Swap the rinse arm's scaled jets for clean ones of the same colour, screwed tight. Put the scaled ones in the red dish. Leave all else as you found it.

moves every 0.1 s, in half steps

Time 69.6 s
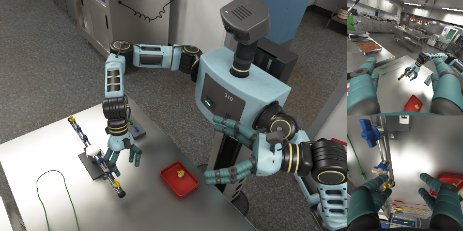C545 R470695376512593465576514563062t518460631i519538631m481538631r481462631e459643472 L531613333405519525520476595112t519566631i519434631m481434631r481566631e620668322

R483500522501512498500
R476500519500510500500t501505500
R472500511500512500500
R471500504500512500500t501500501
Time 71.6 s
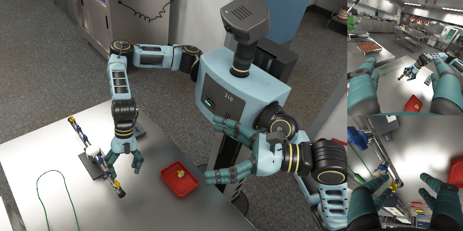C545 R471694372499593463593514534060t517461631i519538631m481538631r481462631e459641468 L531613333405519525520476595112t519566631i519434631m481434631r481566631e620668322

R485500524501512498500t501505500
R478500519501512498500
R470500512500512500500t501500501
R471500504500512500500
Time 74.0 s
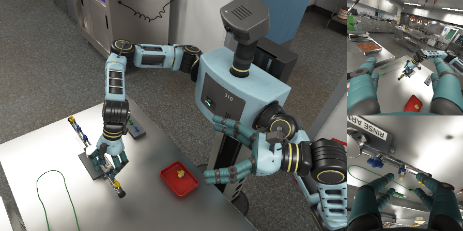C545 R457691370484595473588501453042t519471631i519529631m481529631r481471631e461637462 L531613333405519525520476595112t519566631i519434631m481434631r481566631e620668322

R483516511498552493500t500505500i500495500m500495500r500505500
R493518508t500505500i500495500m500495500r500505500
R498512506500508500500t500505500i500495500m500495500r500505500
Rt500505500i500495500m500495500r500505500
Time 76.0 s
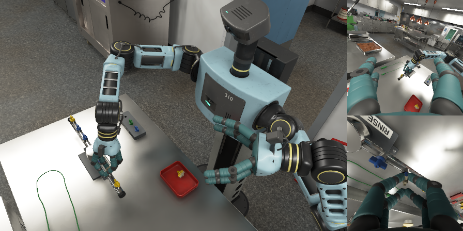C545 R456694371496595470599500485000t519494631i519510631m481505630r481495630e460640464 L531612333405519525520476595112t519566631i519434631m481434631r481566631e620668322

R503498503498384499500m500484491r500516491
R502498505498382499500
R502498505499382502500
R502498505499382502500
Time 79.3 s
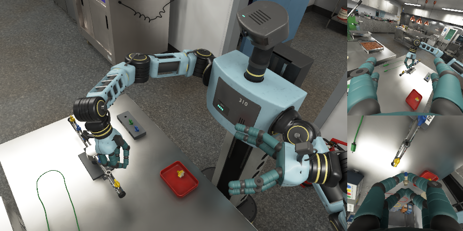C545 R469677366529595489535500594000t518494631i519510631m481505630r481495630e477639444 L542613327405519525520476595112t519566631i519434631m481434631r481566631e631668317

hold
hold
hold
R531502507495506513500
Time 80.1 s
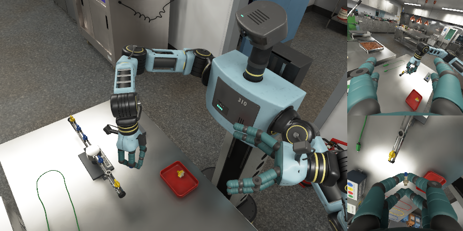C545 R483679368506598479542517589000t518493631i519510631m481505630r481495630e473636456 L542612328405519525520476595112t519566631i519434631m481434631r481566631e631668317

R645514524484520520500
R639530522490518503500
R629552520495516490500
R615570519501512481500
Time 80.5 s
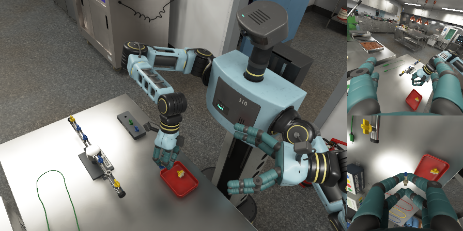C545 R508684372496596471550527582000t518493631i519510631m481505630r481495630e473635455 L542613328405519525520476595112t519566631i519434631m481434631r481566631e631668317

R598578517503510480500
R578576514503508482500
R559570509500506487500
R536558507501504492500
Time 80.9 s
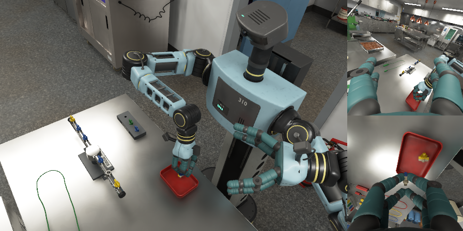C545 R522697374504596472557521579000t518493631i519510631m481505630r481495630e474641449 L542613328405519525520476595112t519566631i519434631m481434631r481566631e631668317

R515544506
R505526504
hold
hold
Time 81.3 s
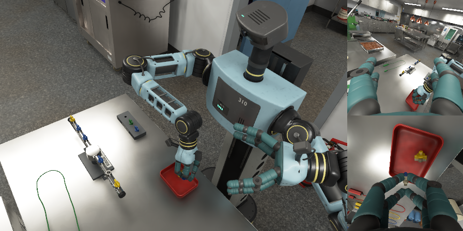C545 R526704374506596473559519579000t518493631i519510631m481505630r481495630e474644448 L542613328405519525520476595112t519566631i519434631m481434631r481566631e631668317

hold
R499512497502498490500e499506504
R498524493505496481500e499518504
R498534493506498479500e497532503
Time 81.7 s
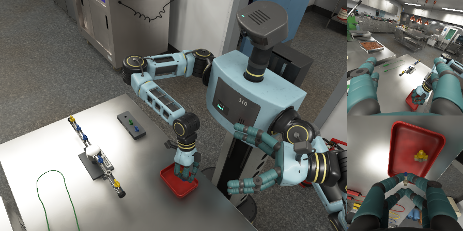C545 R526706373511596474559514580000t518493631i519510631m481505630r481495630e474646449 L542613328405519525520476595112t519566631i519434631m481434631r481566631e632668317

R499536497506498485500e497528501
R500532500e500522500
R501524503
R503514503
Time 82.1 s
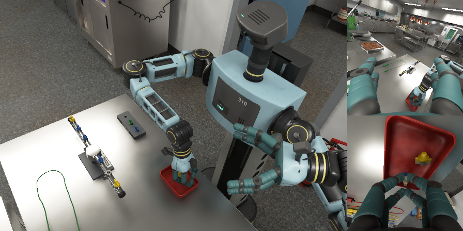C545 R526712373518596477559508581000t518493631i519510631m481505630r481495630e474650449 L542612328405519525520476595112t519566631i519434631m481434631r481566631e631668317

R501506503
hold
hold
hold
Rt500506498i500489495m500492496r500508496
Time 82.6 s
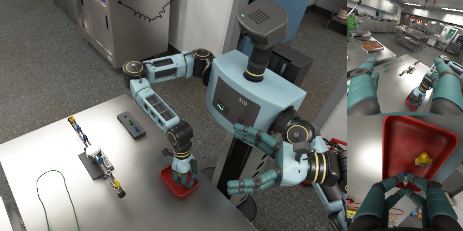C545 R526713373518596477559509580000t518493631i519510631m481505630r481495630e474650448 L542613328405519525520476595112t519566631i519434631m481434631r481566631e631668317

R501496503t500499500i500499500m500499500r500499500
R501490503t500498500i500502500m500502500r500498500
R499480502t500496500i500504500m500504500r500496500
R499460504t500490499i500510499m500510500r500491500
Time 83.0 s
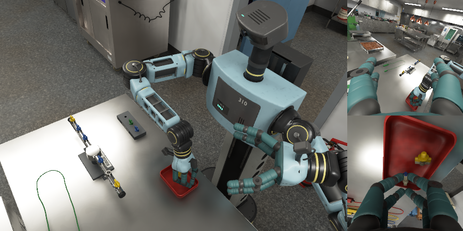C545 R526712373518596477559509580005t518491631i519512632m481507631r481492630e474650449 L542613328405519525520476595112t519566631i519434631m481434631r481566631e631668317

R495436507499500502500t500479499i500520499m500521500r500480500
R479414522497504508500t500483500i500515500r500482501
R458402540496510516500i500509500m500513500
R432408558497514526500r500494500
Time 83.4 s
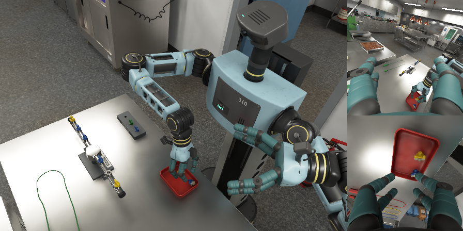C545 R522698376513596475560513579040t518472631i519528631m481526631r481474631e472643453 L542613327405519525520476595112t519566631i519434631m481434631r481566631e631668317

R415420569494518532500
R402436575496518533500
R394450578498520529500
R387470580501518520500e501492607
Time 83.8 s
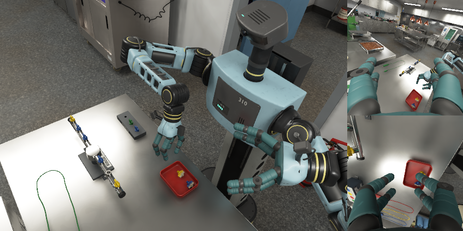C545 R505685388491595472565527571042t518471631i519529631m481528631r481471631e471635470 L542612328405519525520476595112t519566631i519434631m481434631r481566631e631668317

R386488584504516512500e506504615
R394510595504514500500
R409528607504512489500
R430542619503510475500
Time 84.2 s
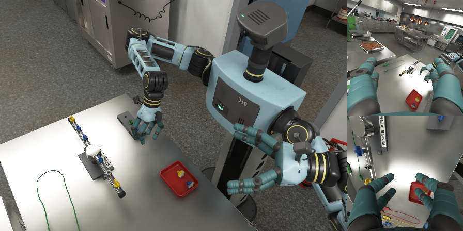C545 R487685402487596474570528566042t518471631i519529631m481528631r481471631e473639493 L542613328405519525520476595112t519566631i519434631m481434631r481566631e631668317

R447552625502508467500
R461556622501508464500
R468558614502506465500
R475554597503504469500
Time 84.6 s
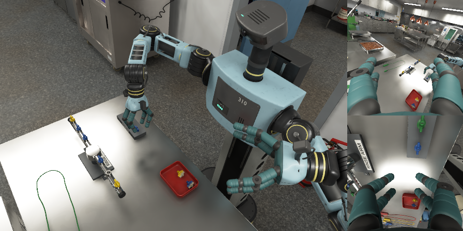C545 R477695427508596474578510562042t518471631i519529631m481528631r481471631e485647516 L541612328405519525520476595112t519566631i519434631m481434631r481566631e631668317

R480550576503504475500
R488544549501502485500
R495538526
R498524510501500498500
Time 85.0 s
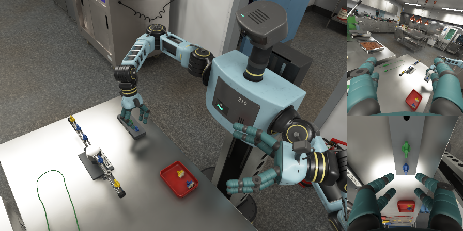C545 R474703437518595474579501561042t518471631i519529631m481528631r481471631e491649523 L541612328405519525520476595112t519566631i519434631m481434631r481566631e631668317

R501510503
R502502501
hold
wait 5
R503500499
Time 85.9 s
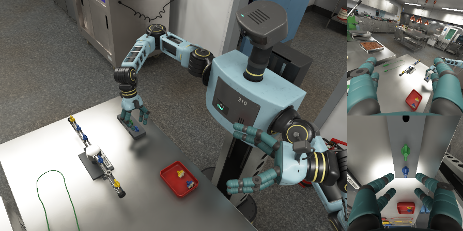C545 R474705437519595475579500561042t518471631i519529631m481528631r481471631e491649523 L541612328405519525520476595112t519566631i519434631m481434631r481566631e631668317

hold
hold
hold
R502514501502502501500t500505500i500495500m500496500r500505500
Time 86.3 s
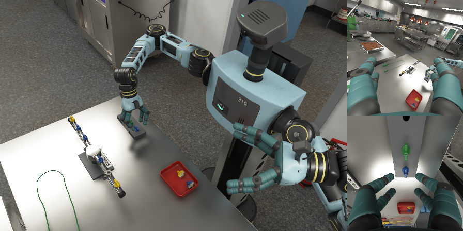C545 R474706437519595475579500561042t518471631i519529631m481528631r481471631e491649523 L541612328405519525520476595112t519566631i519434631m481434631r481566631e631668317

R502526501
R502532501t500505500i500495500m500496500r500505500
R500528500500502500500t500505500i500495500m500496500r500505500
R502518501t500505500i500495500m500496500r500505500
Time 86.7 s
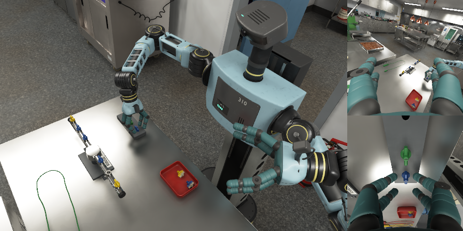C545 R474711437519595475580500560030t518477631i519523631m481524631r481477631e490650522 L541612328405519525520476595112t519566631i519434631m481434631r481566631e631668317

Rt500505500i500495500m500496500r500505500
Rt500505500i500495500m500496500r500505500
Rt500505500i500495500m500496500r500505500
Rt500505500i500495500m500496500r500505500
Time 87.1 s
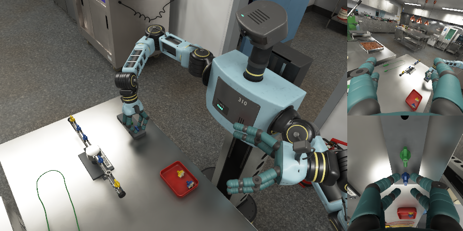C545 R475712437518595475580500559017t518484631i519517631m481519631r481483631e490650522 L541612328405519525520476595112t519566631i519434631m481434631r481566631e631668317

Rt500505500i500495500m500496500r500505500
Rt500505500i500495500m500496500r500505500
Rt500505500i500495500m500496500r500505500
Rt500505500i500495500m500496500r500505500
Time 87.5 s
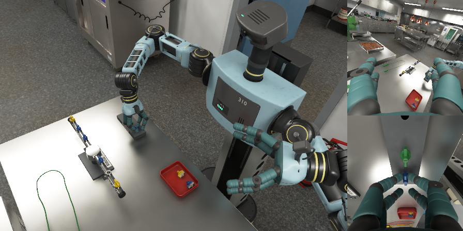C545 R474712437518595475580500559005t518490631i519511631m481514631r481489631e490650522 L541612328405519525520476595112t519566631i519434631m481434631r481566631e631668317

Rt500505500i500495500m500496501r500505500
Rt500501500i500499500m500496501r500505500
Ri500500499m500496500r500505500
R499494502t500500499m500494500
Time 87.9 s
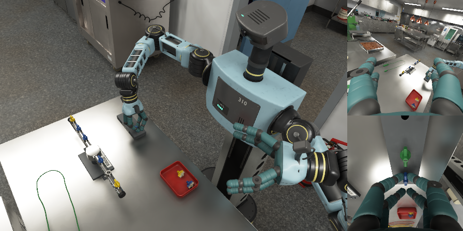C545 R474712437518595475580500559004t518491632i519511632m481510631r481494631e490650522 L541612328405519525520476595112t519566631i519434631m481434631r481566631e631668317

R500490500m500494500
R502482501t500502500m500497500r500501500
R502478501t500506498i500491497m500493496r500508496
R501472503t500511495i500484493m500486492r500515492
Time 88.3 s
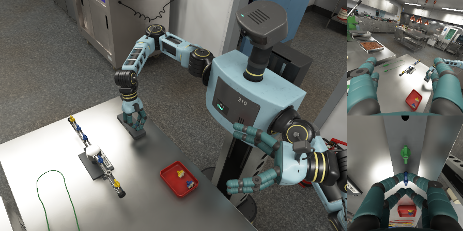C545 R474708437518595475580500559002t518492631i519511631m481507631r481495631e490650522 L541612328405519525520476595112t519566631i519434631m481434631r481566631e631668317

R502472501t500513493i500479490m500482489r500520489
R502480501i500481490
R502490501i500480490
hold
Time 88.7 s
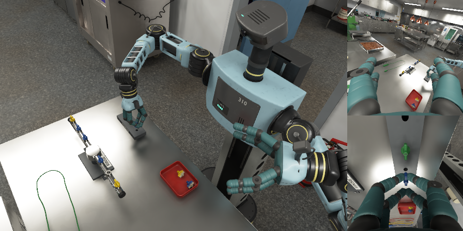C545 R474705437518595475580500559000t518493630i519510631m481507630r481496631e491649522 L541612328405519525520476595112t519566631i519434631m481434631r481566631e631668317

hold
R500472494500500504500
R496444482500500511500
R490422452504502525500
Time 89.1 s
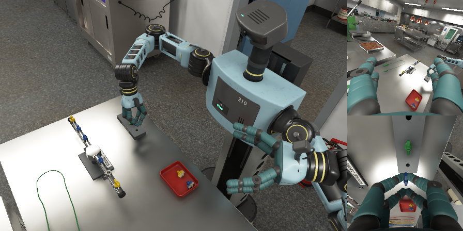C545 R474701436516596475580502559000t518493630i519510631m481507630r481496631e490649522 L541612328405519525520476595112t519566631i519434631m481434631r481566631e631668317

R484418422505504538500e446472433
R479422394503506548500
R475432382503506550500
R473450373501504539500
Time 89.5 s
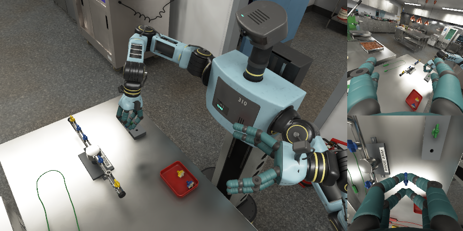C545 R469686415486597479578524557000t518493630i519510631m481507630r481496631e478643506 L541613328405519525520476595112t519566631i519434631m481434631r481566631e631668317

R470466367495502524500
R465482363494498500500
R463492363493496478500
R463502369494494459500
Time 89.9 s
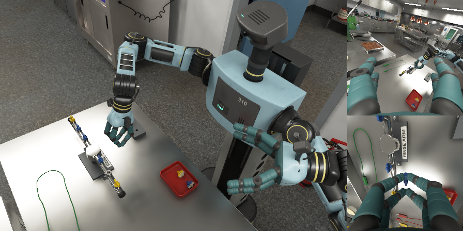C545 R462682390489597477579523558000t518493630i519510631m481507630r481496631e471639482 L542612328405519525520476595112t519566631i519434631m481434631r481566631e632668317

R464508378493494449500
R469520399493494450500
R475530423494494459500
R486538457495496475500
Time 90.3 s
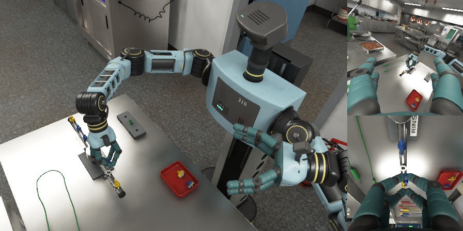C545 R458686372518595476580500561000t518493630i519510631m481507630r481496631e471642460 L541613328405519525520476595112t519566631i519434631m481434631r481566631e632668317

R494538483
R498528499
hold
hold
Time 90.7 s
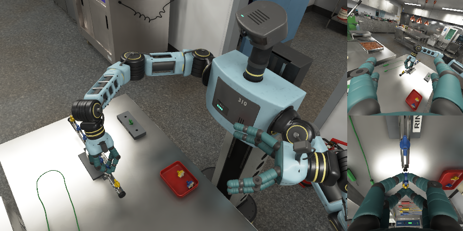C545 R457690371521594474579499561000t518493630i519510631m481507630r481496631e471645457 L542612328405519525520476595112t519566631i519434631m481434631r481566631e631668317

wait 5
R500500504
hold
hold
hold
R499504502500502500500
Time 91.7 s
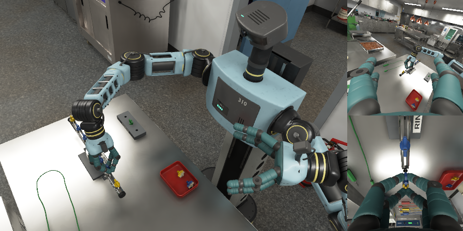C545 R457690371521594474579499561000t518493630i519510631m481507630r481496631e471646457 L542612328405519525520476595112t519566631i519434631m481434631r481566631e631668317

R499512502
R499516502
R501514503
R501510503
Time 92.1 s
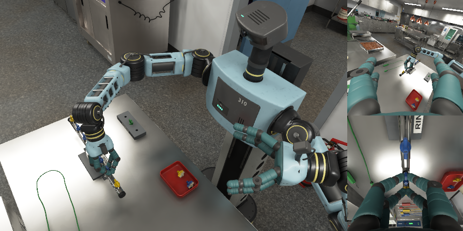C545 R457693371521594474580499560000t518493630i519510631m481507630r481496631e471647457 L542612328405519525520476595112t519566631i519434631m481434631r481566631e631668317

R501508503
Rt500511495
R501502503500504500500
R499502502500524500500e498490510
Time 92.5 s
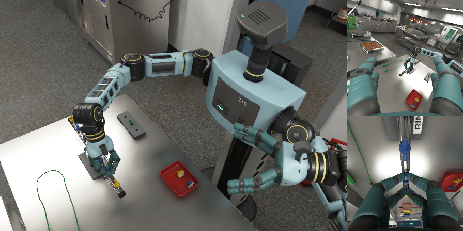C545 R457694371520594474580499560000t518493630i519510631m481507630r481496631e471647457 L542612328405519525520476595112t519566631i519434631m481434631r481566631e631668317

R499500502500546500500
R499500502500572500500
R499500502498588499500
R497502503498600499500
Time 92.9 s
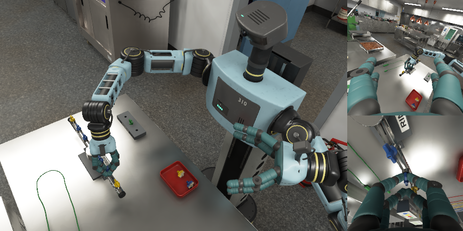C545 R456694371506594468599499516000t518493631i519510631m481507630r481496631e470644462 L542612328405519525520476595112t519566631i519434631m481434631r481566631e631668317

R497500503498604499500
R497500501500596500500
R497500501500582500500
R499500502498552499500
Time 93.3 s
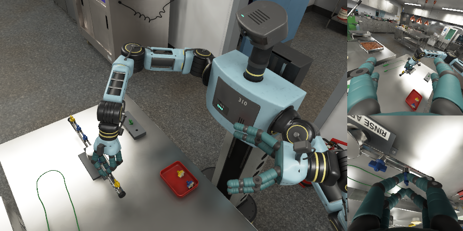C545 R455694371487594470592499460000t518493631i519510631m481507630r481496631e470641464 L542612328405519525520476595112t519566631i519434631m481434631r481566631e631668317

hold
hold
R500500500500502500500
hold
